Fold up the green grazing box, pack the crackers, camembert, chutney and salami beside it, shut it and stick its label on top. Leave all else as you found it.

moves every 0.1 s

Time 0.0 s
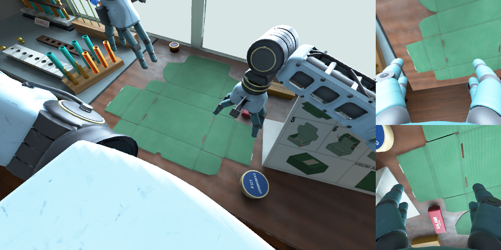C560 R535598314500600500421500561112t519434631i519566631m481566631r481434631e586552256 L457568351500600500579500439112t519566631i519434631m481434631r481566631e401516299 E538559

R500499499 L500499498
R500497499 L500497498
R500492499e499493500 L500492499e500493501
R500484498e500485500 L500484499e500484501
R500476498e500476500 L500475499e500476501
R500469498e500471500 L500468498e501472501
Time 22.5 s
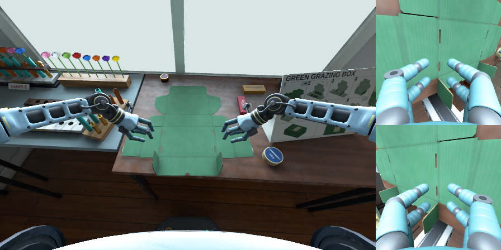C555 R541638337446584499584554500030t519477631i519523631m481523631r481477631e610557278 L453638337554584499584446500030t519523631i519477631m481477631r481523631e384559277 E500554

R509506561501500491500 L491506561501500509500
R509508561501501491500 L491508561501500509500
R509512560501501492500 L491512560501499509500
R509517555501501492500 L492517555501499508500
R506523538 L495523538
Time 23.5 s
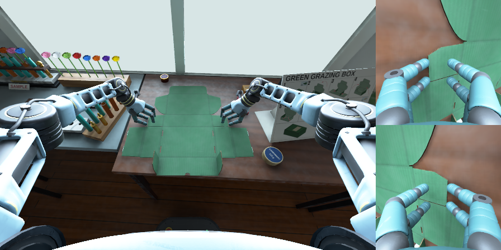C555 R546650365457591500591543500029t519477631i519522631m481522631r481477631e583569296 L449650366543590500590457500029t519523631i519477631m481477631r481523631e412570296 E500554

hold
Ri500502500 Lm500499501
Ri500503501m500503501 Li500498501
hold
R496502499i500504501 L504501499m500498501
R490501499m500504501 L510500500i500497501m500497501
R488499499i500504501m500504501 L513498500i500497501
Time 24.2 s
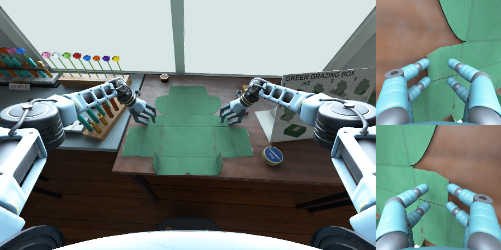C555 R544650366458591500591542500029t519477631i519522630m481522631r481477631e582569297 L450650366542591500591458500029t519523631i519478631m481478631r481523631e413570297 E500554

R490497499m500504501 L511496500i500497501m500497501
R493492498500500500500i500503501 L508491499500501500500
R495486498500500499500i500500501 L506485499500501501500
R493478498500500497500i500498500m500498500 L507478498500500504500m500503500
R488471498500500494500i500496500m500496500 L512471498500500507500i500504499m500505500
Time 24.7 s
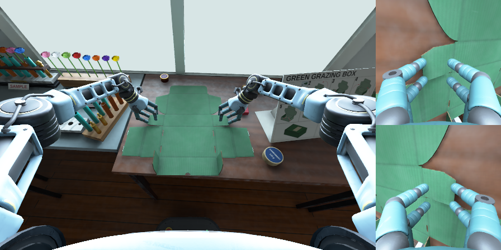C555 R542646365460592500592540500036t519477631i519529632m481529632r481477631e584565296 L453646366540592500592460500034t519523631i519472632m481472632r481523631e412567296 E500554

R481470497500500490500i500494499m500494499 L518470497500500510500i500505499m500506499
R476473498500500488500i500493499m500493499 L524472497500500512500i500506499m500507499
R475479498500500488500i500491499m500492499e478478511 L525479498500500512500i500508498m500509498e520479510
R477486499500500490500i500490498m500490498 L523486498500500510500m500510498
R489489499500500498500i500489498m500489498 L511489498500500502500i500509498m500510498
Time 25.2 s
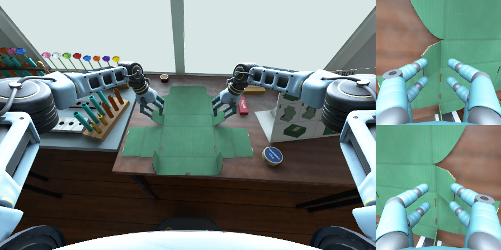C555 R535635366477597500597523499034t519477631i519527632m481527632r481477631e579556300 L460635366523597500597477500032t519523631i519475631m481474631r481523631e416558300 E500554

R507488498500500509500i500489498m500489498 L492488498500500491500m500510498
R525501498500500514500i500491498m500491498 L474501499500500486500i500506499
R538525498500500513500i500498500m500498500 L461524499500500487500i500500501m500502500
R535542497500500510500i500503501m500503501 L464542498500500490500i500497501m500497501
R523545498500500509500i500505501m500505501 L477546498500500491500i500496501m500495501
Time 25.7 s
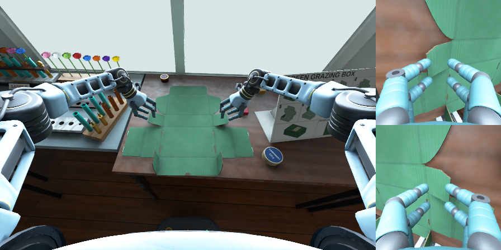C555 R545642365462592500592538499027t519477631i519520631m481520631r481477631e585561297 L450642366538592500592462500027t519523631i519479631m481480631r481523631e410563297 E500554

R509534499501500508500 L491534499500500492500
R502519499 L498519498
hold
hold
R500499498500500500500
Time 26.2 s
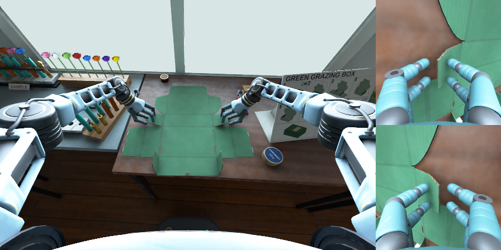C555 R546649365457590501590543500030t519477631i519523631m481523631r481477631e584568296 L449649366544590500590456500029t519523631i519477631m481477631r481523631e412570296 E500554

R500499498 L500499499
hold
hold
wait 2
R500498498 L500498497
R501498498
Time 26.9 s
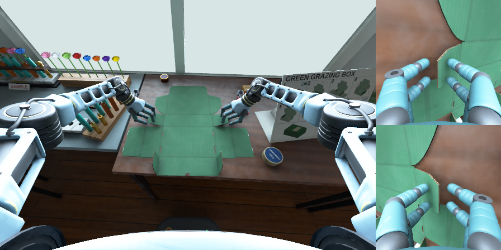C555 R546649365457590500590543500030t519477631i519523631m481523631r481477631e584568296 L449649366543590500590457500029t519523631i519477631m481477631r481523631e412570296 E500554

L501498497
hold
R500499498
hold
hold
R496496498500500501500 L504496499500500499500
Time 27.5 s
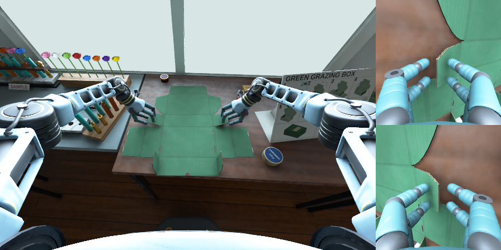C555 R546649365457590500590543500030t519477631i519523631m481523631r481477631e584568296 L449649365543590500590457500029t519523631i519477631m481477631r481523631e411569296 E500554

R491491498500500503500 L509491499500500497500
R487480498500500507500 L514480499500500493500
R484471499500500511500 L517471498500500489500
R479467498500500514500 L522467498500500486500
R473469499500500516500 L526469498500500484500
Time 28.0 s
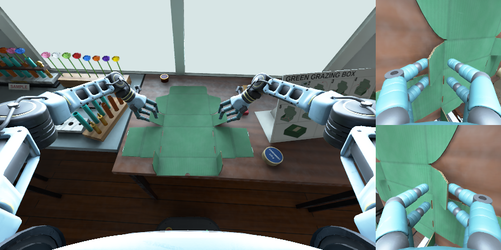C555 R540641365447585500585553500030t519477631i519523631m481523631r481477631e587566295 L455641366552585500585448500029t519523631i519477631m481477631r481523631e409567295 E500554

R469477499500500515500 L531477498500500485500
R466486499500500512500 L534486498500500488500
R464495499500500508500 L535495498500500492500
R465503498 L535502498
R467510498 L532509498
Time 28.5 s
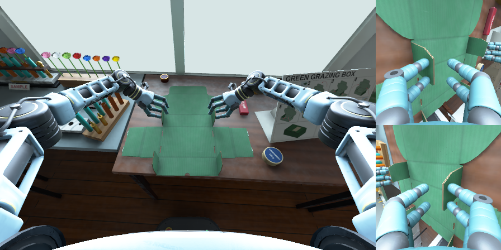C555 R528635365435576500576565499030t519477631i519523631m481523631r481477631e584568296 L468635366565576499576435500030t519523631i519477631m481477631r481523631e411569296 E500554

R470515498 L529515498
R474520498 L525521498
R479524499 L522525498
R484526499 L517526499
R489525499 L512524498
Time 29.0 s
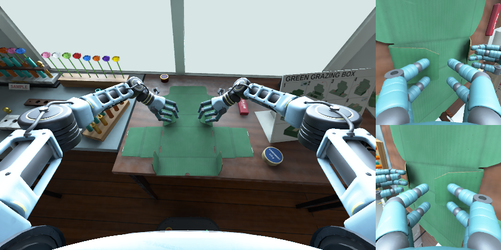C555 R517643365435576500576565499030t519477631i519523631m481523631r481477631e575573298 L479643366565576499576435500029t519523631i519477631m481477631r481523631e421574298 E500554

L506515499
R499504498 L501504498
R506488498 L493488498
R515475498m500502501 L485474499i500498500e478483500
R529465497i500502501e533476497 L471465498
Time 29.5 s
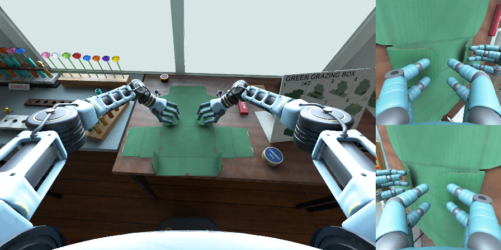C555 R516644365435576500576565499029t519477631i519522631m481522631r481477631e575573297 L479644366565576500576435500029t519523631i519478631m481478631r481523631e420574297 E500554

R541465493500500499500 L459465494500500501500
R550474488500500498500i500501500 L449474489500500502500
R555484483500500496500 L445484483500500504500
R555495476500500494500 L445495476500501506500
R553502470500500492500 L447502470500501508500
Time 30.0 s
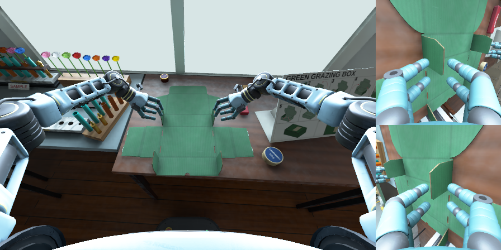C555 R536635361438578501578562499030t519477631i519523631m481523631r481477631e593564292 L459634361562578500578438500030t519523631i519477631m481477631r481523631e402566292 E500554

R550507464499500490500 L450506465499501510500
R548508461499499489500 L452509462499500511500
R547509460499499489500 L453510461500500511500
R546511460499500489500 L453511461500500511500e471488471
R544515462500500490500 L455515462499500510500
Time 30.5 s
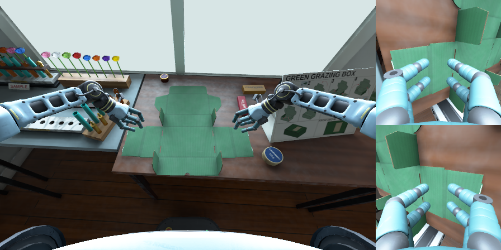C555 R557638346450587501587550499030t519477631i519523631m481523631r481477631e609559279 L438638347550587501587450500030t519523631i519477631m481477631r481523631e386561279 E500554

R540520465500500490500 L459519466499501509500
R529525475 L471525476499501507500
R516527486499499496500 L484528487
R506523495 L494524495
R501517499 L499517499
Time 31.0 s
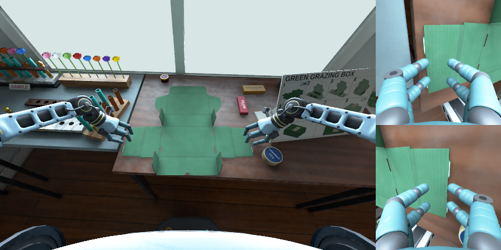C555 R568648337458591501591542499030t519477631i519523631m481523631r481477631e613561274 L427647338542591500591458499030t519523631i519477631m481477631r481523631e382562274 E500554

R500509499 L500509499
hold
Rm500501500
Li500500501
hold
Rm500503501 Li500499501m500498501
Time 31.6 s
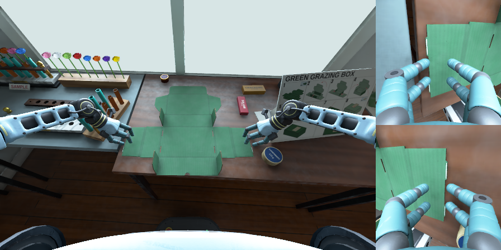C555 R568651337458591500591542500028t519477631i519521630m481521630r481477631e612561274 L427651338542591500591458499028t519523631i519478631m481478631r481523631e383563275 E500554

R495501499i500503501 L503500499
R489500499m500504501 L509499499
R486498499m500504501 L511497499
R488496500i500503501m500504501 L509495499i500498501m500498500
R492491500500500500500 L506490499500499500500i500499500
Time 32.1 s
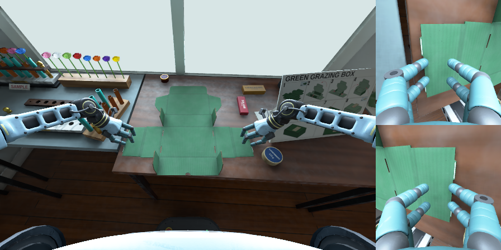C555 R565650337459591500591541500032t519477631i519525631m481526631r481477631e612561275 L430650338541591499591459500032t519523631i519475632m481475632r481523631e383563275 E500554

R494484499500500499500i500500501e501490501 L504484499500499501500
R493476499500500497500m500499500 L507476499501500503500i500502499e498487501
R488470499500500494500i500497500m500497500 L512470499501500507500i500504499m500503499
R481469499500500490500i500495499m500495499 L519469499500500510500m500504499
R475471499500500488500i500493499m500494499 L525471499500500512500i500506499m500506499
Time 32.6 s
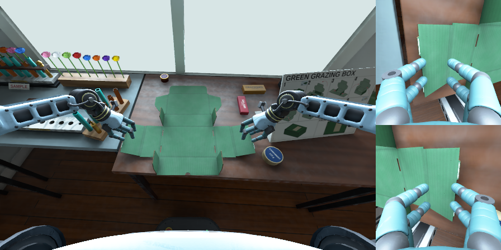C555 R561639337467594500594533499037t519477631i519530633m481530632r481477631e612555275 L433639338533594500594467500035t519523631i519471632m481471632r481523631e382557275 E500554

R473477499500500488500i500491498m500492498 L526478499500500512500i500508499m500508499
R476484500500500490500i500490498m500490498 L523484499500500510500i500509498m500509499
R489487500500500498500i500489498m500490498 L510487500500500502500i500510498m500509499
R507486500500500509500i500489498m500490498 L491486500500500491500i500510498m500509499
R526500499500500512500i500494499m500495499 L473499500500500488500i500503500m500504499
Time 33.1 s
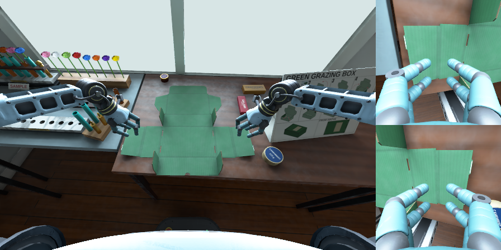C555 R557632337472596500596528499027t519477631i519520631m481520630r481477631e610551278 L437632337529596500596471500026t519523631i519481630m481480631r481523631e384553277 E500554

R538526498501500507500i500501500m500501500 L461526498500500493500i500498501m500499500
R534546497501500500500i500504501m500503501 L466547498500500501500i500496501m500497500
R521550499500500495500m500503501 L480550499500500505500
R507537500500500494500e490509513 L493537500501500506500
R501520500e492503510 L499520499m500499500
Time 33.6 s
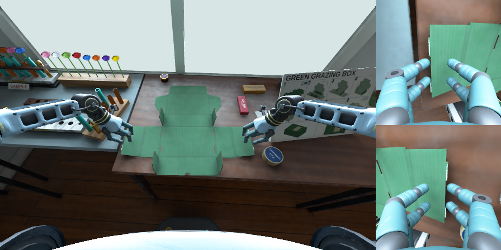C555 R567648337472596500596528499029t519477631i519522631m481522631r481477631e611557276 L427648337528596500596472500029t519523631i519478631m481478631r481523631e383559275 E500554

hold
L501501498
L501500498500500500500
hold
hold
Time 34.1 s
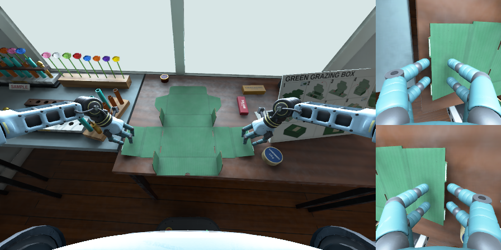C555 R567650337473596500596527499030t519477631i519523631m481522631r481477631e611557277 L428650337527596500596473500029t519523631i519478631m481477631r481523631e384560276 E500554

hold
L500499499
hold
L500499500
hold
L500500500
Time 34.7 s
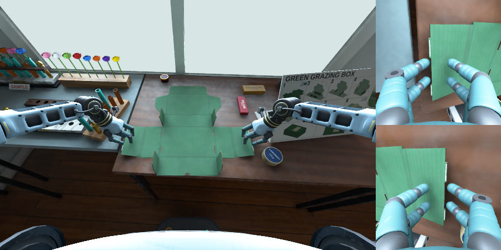C555 R567650337473596500596527499030t519477631i519523631m481522631r481477631e611557277 L428650338527596500596473500029t519523631i519478631m481477631r481523631e384560276 E500554

hold
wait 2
R495501499500500495500 L505500499500500505500
R490500499500500490500 L510499499500500510500
R485489499500499484500 L516489499500500516500
R482476499500500481500 L519476499500500519500
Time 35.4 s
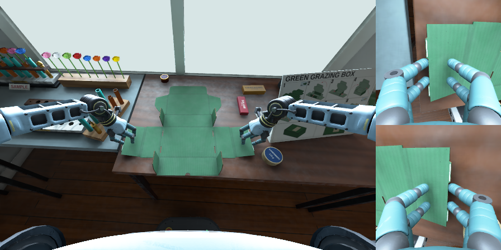C555 R565650337480598500598520499031t519477631i519524632m481524631r481477631e608556280 L429650338521598500598479500030t519523631i519476631m481476631r481523631e386558279 E500554

R479464499500500484500i500499499 L523464499501500516500
R476457499 L525456499m500502500
R470453498500500503500 L530453499500500497500
R464452499500500513500i500498500 L535452498500500487500i500502499e499486498
R457455499500500521500i500498500m500498500e505492494 L543455498499501479500i500503499m500503500
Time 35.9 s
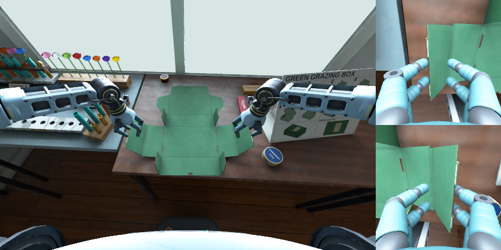C555 R554633337490599500599510499031t519477631i519524631m481524631r481477631e606548283 L440632338510599500599490500031t519523631i519476631m481476631r481523631e388551282 E500554

R451459499500500525500e503495496 L550459499500501475500
R444467499500500527500m500497499 L556467499500500473500
R440476500500500528500 L560476499500500472500
R438486500500500527500 L561486499500500473500
R446493500500500525500 L555493499500500475500i500502500
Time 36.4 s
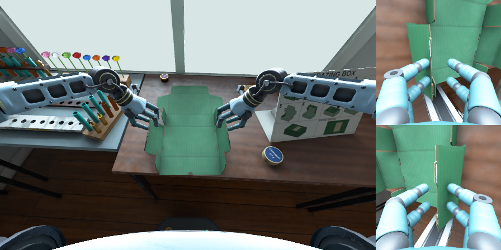C555 R530619337455589500589545500030t519477631i519523631m481522631r481477631e606548283 L464618338545589500589455499029t519523631i519478631m481477631r481523631e389551283 E500554

R481494500500500518500 L520494499500500482500
R522493499 L479493499i500500501
R553492498m500500501 L447493499i500499500
R565492497e525500468 L434493498i500498500e476499470
R561488498m500501500 L439488499m500499500
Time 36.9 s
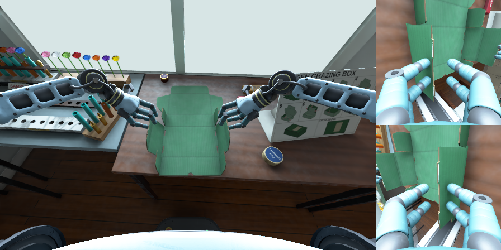C555 R534616337442581501581558500030t519477631i519523631m481522631r481477631e612552276 L461616337558581500581442499028t519523631i519478631m481478631r481523631e383554276 E500554

R549482499i500501500 L450482499
R525477500500500498500 L475477500499500502500
R501477498501500495500 L499477499500500505500m500499500
R482495489507503487500 L516490496505498512500
R473517480515506480500 L523507492511496519500
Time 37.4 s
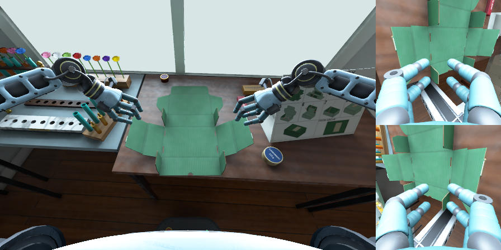C555 R547609337444583502583556500030t519477631i519523631m481523631r481477631e616550270 L448609338556583501583444500030t519523631i519477631m481477631r481523631e380552271 E500554

R470534472522507476500 L524520490516495524500
R468539468525507475500 L525524488519495525500
R467541467526507475500 L526525489520495525500
R468541467526508476500 L526527489519495525500e526493532
R472541465525507479500 L525532490518495524500
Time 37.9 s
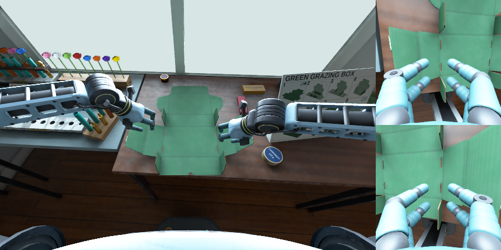C555 R534626325482592536598519502031t519477631i519523631m481523631r481477631e611550278 L458619334521594526598479497030t519523631i519477631m481477631r481523631e385549279 E500554

R478539462523506483500e457530544 L524536490517495521500
R486534462518504489500 L520536491513496515500
R492527464514502493500 L514533493508498508500
R496521471509501496500 L508527494
R498515478506500497500 L504521496
